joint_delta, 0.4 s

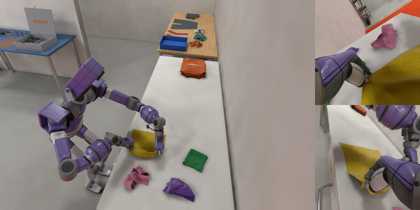R joints 101 46 -87 122 -125 52 -152, 448 -27 844, 2 3 -100, 58 81 3, 0, tips 14 44 122, 21 53 126, 4 52 125, -13 47 122. L joints 97 15 -58 53 82 -63 -42, 655 8 840, 2 -6 -100, -39 92 -6, 0, tips 12 -48 120, 22 -55 126, 3 -55 125, -12 -49 122. Torso joints 371. Base. Camera 897 -719 1956, -24 71 -66, 94 34 2

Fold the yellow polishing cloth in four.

R545455517522516582544500t505528485i498478490m501490495r500500500 L508539527547519473510500t507476486i498522490m501511495r500500500
